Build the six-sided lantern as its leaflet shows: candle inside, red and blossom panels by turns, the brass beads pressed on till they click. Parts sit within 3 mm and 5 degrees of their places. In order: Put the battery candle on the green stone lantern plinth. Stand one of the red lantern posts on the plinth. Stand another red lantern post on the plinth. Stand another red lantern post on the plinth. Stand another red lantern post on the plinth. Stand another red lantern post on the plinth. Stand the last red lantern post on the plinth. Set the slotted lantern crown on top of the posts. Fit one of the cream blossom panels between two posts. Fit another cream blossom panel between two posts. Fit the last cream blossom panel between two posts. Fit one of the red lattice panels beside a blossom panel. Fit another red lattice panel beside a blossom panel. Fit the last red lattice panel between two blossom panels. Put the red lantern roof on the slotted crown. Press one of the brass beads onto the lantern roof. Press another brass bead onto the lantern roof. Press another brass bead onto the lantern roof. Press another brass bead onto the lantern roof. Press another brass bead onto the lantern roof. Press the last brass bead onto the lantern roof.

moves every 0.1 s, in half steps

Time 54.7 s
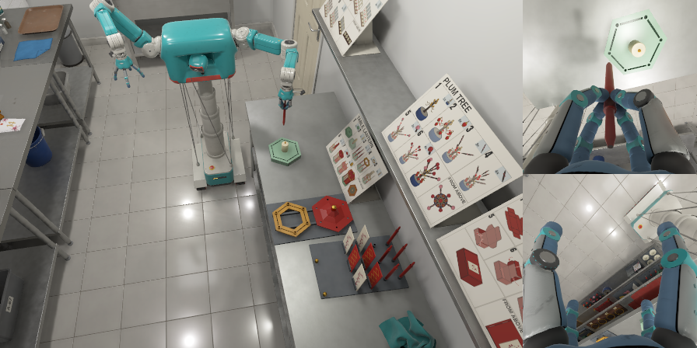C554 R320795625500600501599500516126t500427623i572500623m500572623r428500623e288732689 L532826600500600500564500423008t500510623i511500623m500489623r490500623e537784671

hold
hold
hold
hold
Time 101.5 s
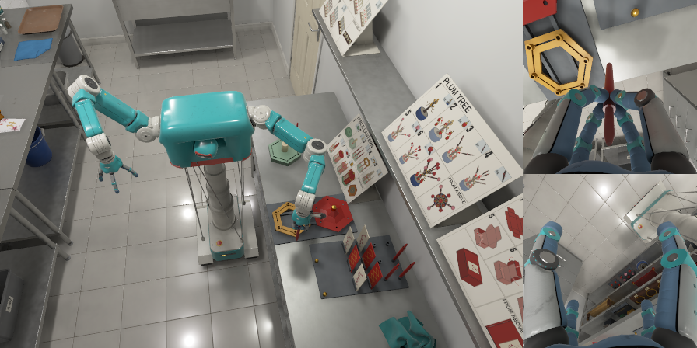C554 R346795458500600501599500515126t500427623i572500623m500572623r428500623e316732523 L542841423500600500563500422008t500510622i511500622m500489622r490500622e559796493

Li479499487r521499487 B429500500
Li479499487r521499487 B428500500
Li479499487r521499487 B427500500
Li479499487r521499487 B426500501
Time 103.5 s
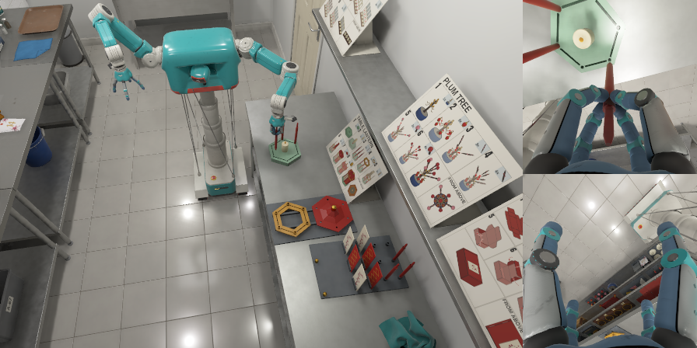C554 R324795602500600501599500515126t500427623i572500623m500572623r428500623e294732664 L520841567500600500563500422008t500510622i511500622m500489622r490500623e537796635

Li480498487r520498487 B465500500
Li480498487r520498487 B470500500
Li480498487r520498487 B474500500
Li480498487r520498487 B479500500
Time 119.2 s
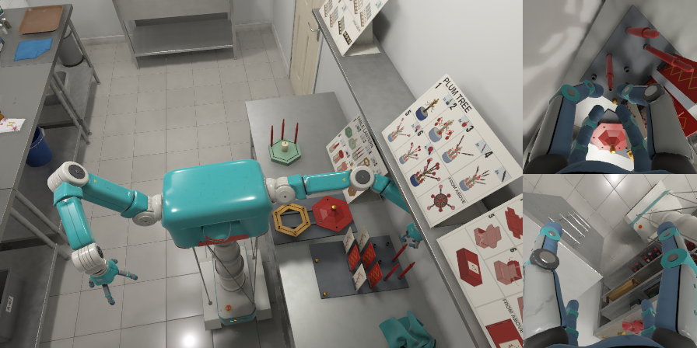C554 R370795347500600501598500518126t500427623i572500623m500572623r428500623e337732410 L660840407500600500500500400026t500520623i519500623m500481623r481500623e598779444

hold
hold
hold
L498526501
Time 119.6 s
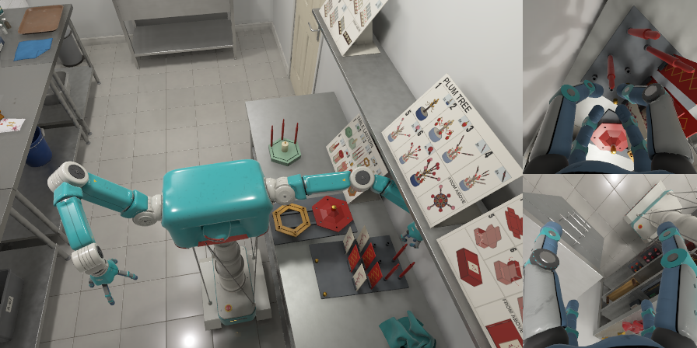C554 R369795347500600501598500518126t500427623i572500623m500572623r428500623e337732410 L660840407500600500500500400026t500520623i519500623m500481623r481500623e598779443

L494554502
L493572500
L496574501
L497562502
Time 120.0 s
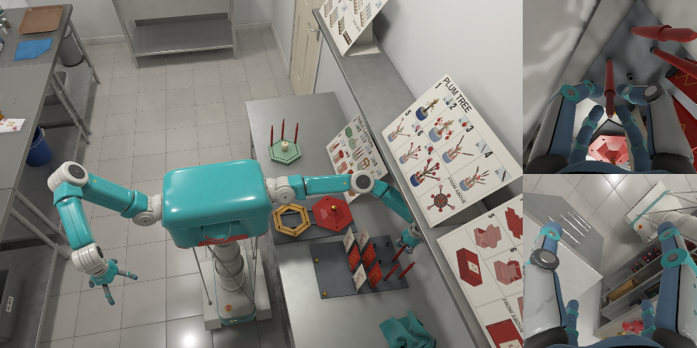C554 R369795347500600501598500518126t500427623i572500623m500572623r428500623e337732410 L659856407500600500500500400026t500520623i519500623m500481623r481500623e599784443

L498544501
L501524502
hold
hold
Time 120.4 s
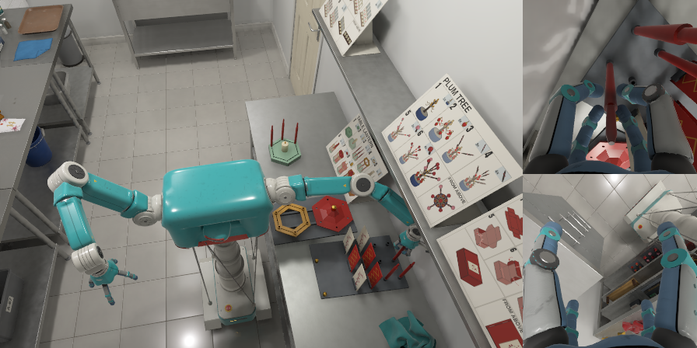C554 R369795347500600501598500518126t500427623i572500623m500572623r428500623e337732410 L659861407500600500500500400026t500520623i519500623m500481623r481500623e599787442

L498496501
hold
hold
Lt500496500i497500500m500503500r505500500
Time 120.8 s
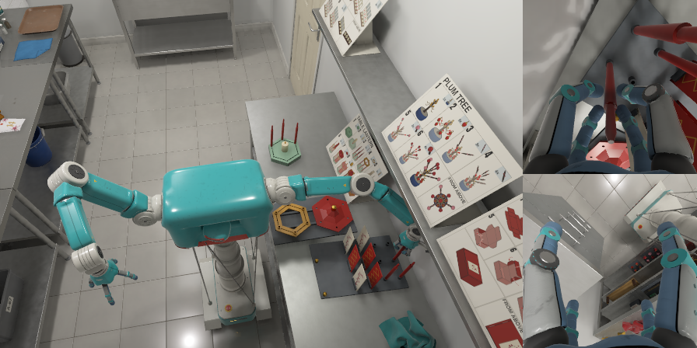C554 R369795347500600501598500518126t500427623i572500623m500572623r428500623e337732410 L659861407500600500500500400026t500520623i519500623m500481623r481500623e599787443

Li496500500m500504500
Lt500495500i496500500r505500499
Lt500495500i495500500m500504500r506500499
Lt500495500i495500500m500504500r505500500
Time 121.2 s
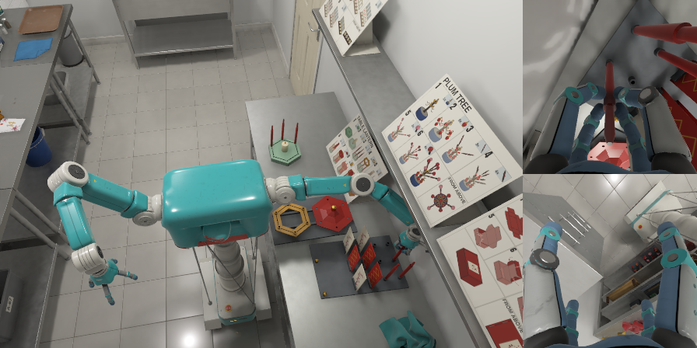C554 R369795347500600501598500518126t500427623i572500623m500572623r428500623e337732410 L659861407500600500500500400016t500514623i515500623m500485623r487500623e599787443

Lt500495500m500504500
Lt500495500i495500500m500504500r505500500
L500498500t500501500i500500499m500505500r500500499
Lt500496498i493500497m500506497r507500496
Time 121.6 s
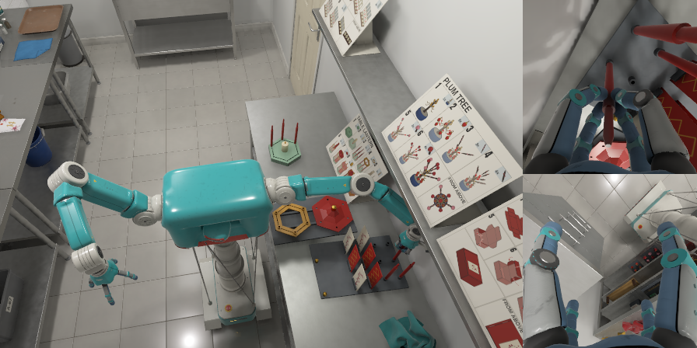C554 R369795347500600501598500518126t500427623i572500623m500572623r428500623e337732410 L659861407500600500500500400011t500512624i513500624m500487624r488500624e599787443

Lt500490494i484500491m500515492r516500491
Lt500483489i477500485m500521485r523500485
Lt500483489i477500484m500522485r523500484
L498492501t500484490i477500485r523500485
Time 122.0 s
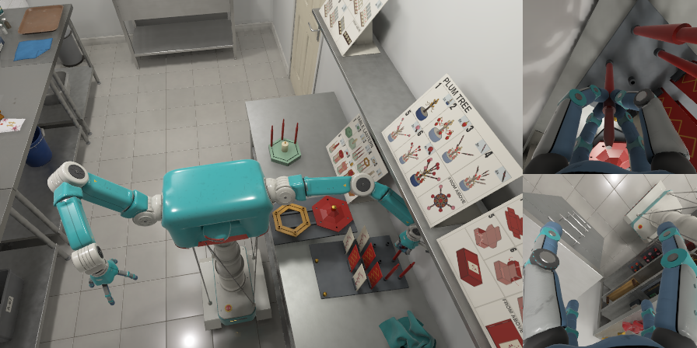C554 R369795347500600501598500518126t500427623i572500623m500572623r428500623e337732410 L659861407500600500500500400008t500510622i511500622m500489622r490500622e599787443

L499468498m500521486
L497440492500500497500
L484428469503500490500
L470428445502500483500
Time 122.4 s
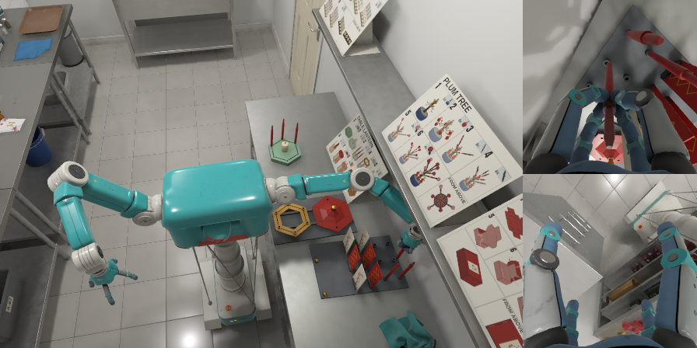C554 R369795347500600501598500518126t500427623i572500623m500572623r428500623e337732410 L657849402505600501500501400008t500510622i511500622m500489622r490500622e598781444

L465428431503500478500
L464430430505500476500
L464432430503500478500
L462430428503500478500
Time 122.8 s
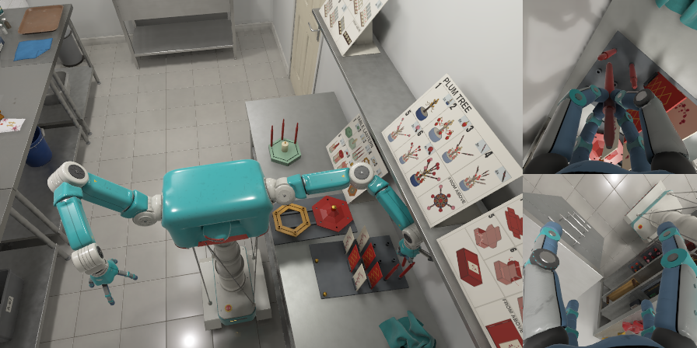C554 R369795347500600501598500518126t500427623i572500623m500572623r428500623e337732410 L649834386523597504500504400008t500510622i511500622m500489622r490500622e597775444

L462432428503500478500
L461434426503500478500
L456440426502496483500
L448454426500490490500
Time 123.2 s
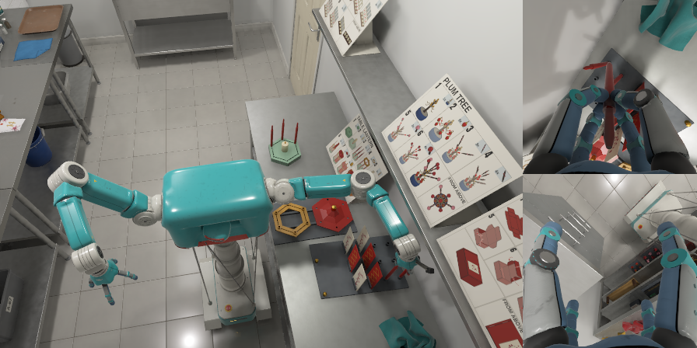C554 R369795347500600501598500518126t500427623i572500623m500572623r428500623e337732410 L640820370536593506503505400008t500510622i511500622m500489622r490500622e598778436

L437474427493484500500
L429494431490478510500
L426504433489474516500i478501486r522501486
L427508435489472519500
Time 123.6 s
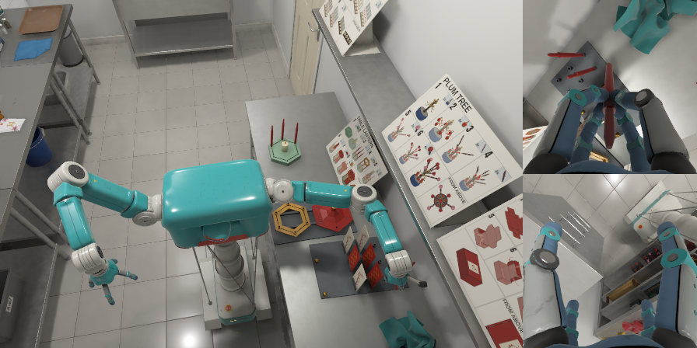C554 R369795347500600501598500518126t500427623i572500623m500572623r428500623e337732410 L626819356530595505518500402008t500510622i511500622m500489622r490500622e597783422

L427510438489474519500
L428516439489474519500
L434532450490472520500
L440548458493472520500
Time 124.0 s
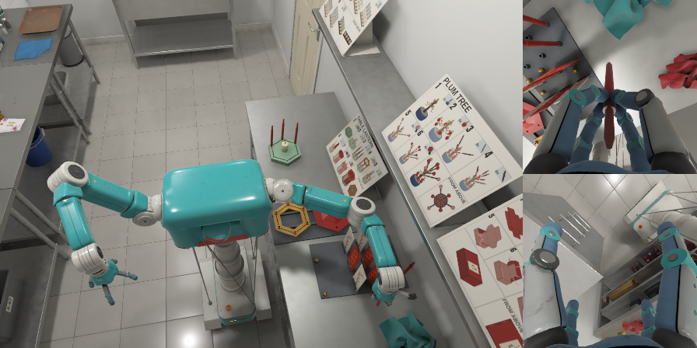C554 R369795347500600501598500518126t500427623i572500623m500572623r428500623e337732410 L609826341513599502541497409008t500510622i511500622m500489622r490500622e594788411

L447562467495474519500
L453564475495474516500
L464552482495480514500
L473536488497486510500
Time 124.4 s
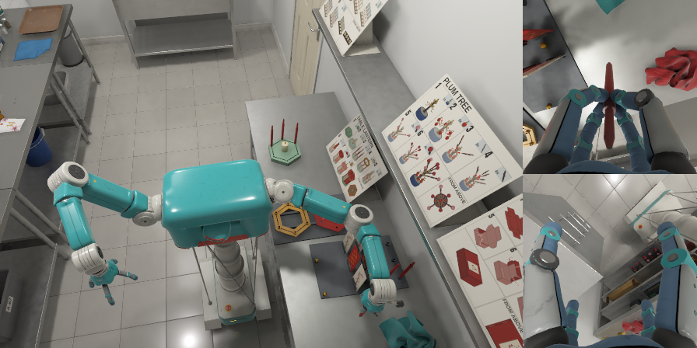C554 R369795347500600501598500518126t500427623i572500623m500572623r428500623e337732410 L599839335502600500556499417008t500510622i511500622m500489622r490500622e593796407

L486518495499492506500
L496504498i478501486r522501486
Li478501486r522501486
Li478501486m500521485r522501486
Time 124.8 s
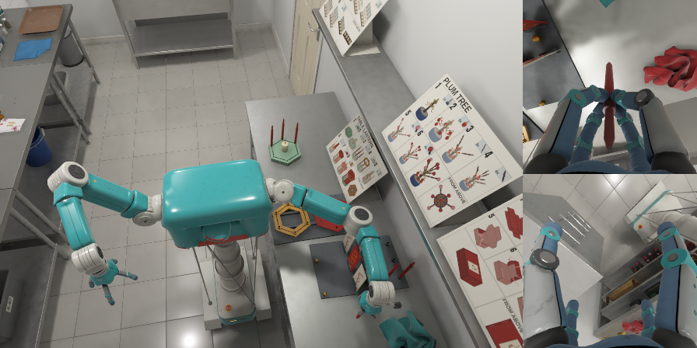C554 R369795347500600501598500518126t500427623i572500623m500572623r428500623e337732410 L598841335500600500558500418008t500510622i511500622m500489622r490500622e592797406

Li478501486r522501486
Li478501486r522501486
L501496502i478502486m500521486r522502486
L502496503i478502486r522502486
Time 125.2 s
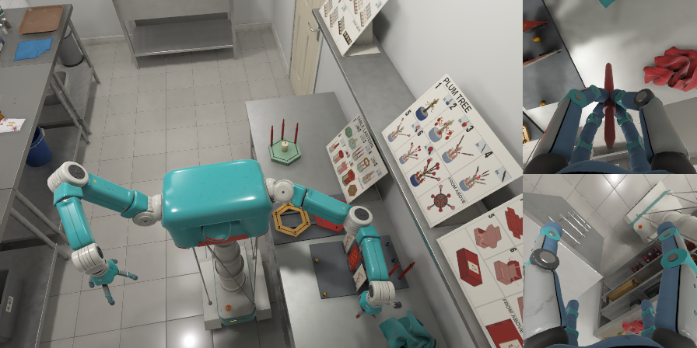C554 R369795347500600501598500518126t500427623i572500623m500572623r428500623e337732410 L598840335500600500558500418008t500510622i511500622m500489622r490500622e592797406

Li478502486r522502486
Li478502486r522502486
L498496501i478502486r522502486
Li478502486r522502486
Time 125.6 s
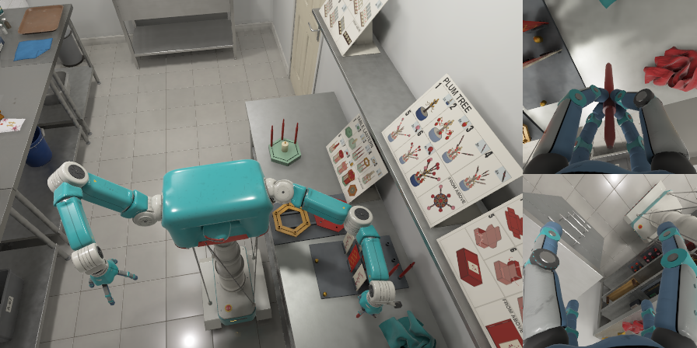C554 R369795347500600501598500518126t500427623i572500623m500572623r428500623e337732410 L598840335500600500558500418008t500510622i511500622m500489622r490500622e593797406

Li478502486r522502486 B499500500
Li478502486r522502486 B496500500
Li478502486r522502486 B491500500
Li478502486r521502486 B486500500
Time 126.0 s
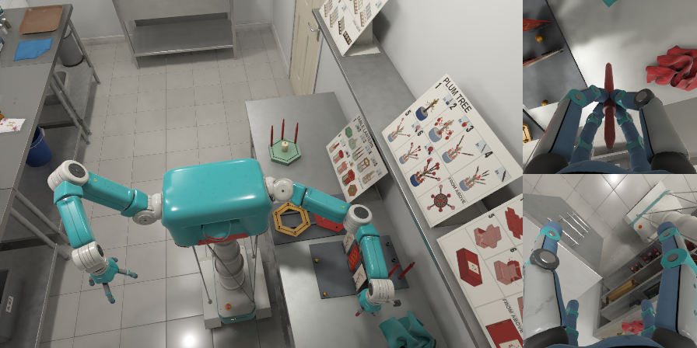C554 R369795349500600501598500518126t500427623i572500623m500572623r428500623e337732412 L598840337500600500558500418008t500510622i511500622m500489622r490500622e592797408

Li478502486r521502486 B481500500
Li478502486r521502486 B476500500
Li478502486r521502486 B472500500
Li478502486r521502486 B467500500
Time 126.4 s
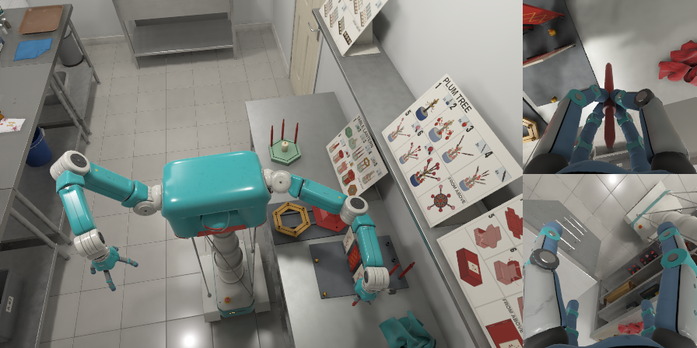C554 R367795360500600501598500518126t500427623i572500623m500572623r428500623e335732422 L596840349500600500558500418008t500510622i511500622m500489622r490500622e590797418

Li478502486r521502486 B462500500
Li478502486r521502486 B458500500
Lt500484490i478502486r521502486 B454500499
Li478502486r521502486 B450500499
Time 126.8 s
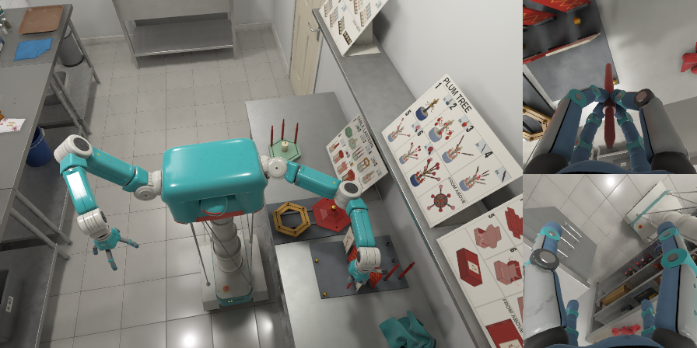C554 R363795379500600501598500518126t500427623i572500623m500572623r428500623e332732440 L592840368500600500558500418008t500510622i511500622m500489622r490500622e587797436

Li478502486r521502487 B447500499
Li478502486r521502487 B443500499
Li478502486r521502487 B440500499
Li478502486r521503486 B438500499
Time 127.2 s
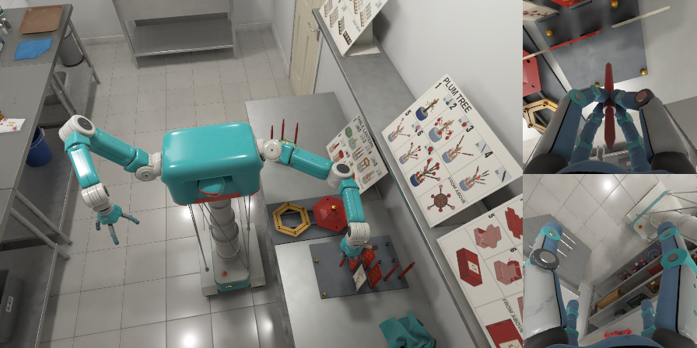C554 R359795405500600501598500518126t500427623i572500623m500572623r428500623e327732465 L588840393500600500558500418008t500510622i511500622m500489622r490500622e583797461

Li478503486r521503486 B434500499
Li478503486r521503486 B433500499
Li478503486r521503487 B431500499
Li478503486r521503487 B429500498
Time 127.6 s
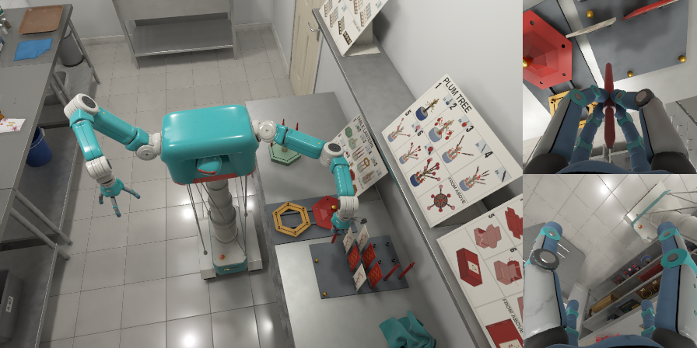C554 R353795435500600501598500518126t500427623i572500623m500572623r428500623e322732494 L582840422500600500558500418008t500510622i511500622m500489622r490500622e577797490

Li478503486r521503487 B429501499
Li478503486r521503487 B428500499
Li478503486r521503487 B427500500
Li478503486r521503487 B427500501
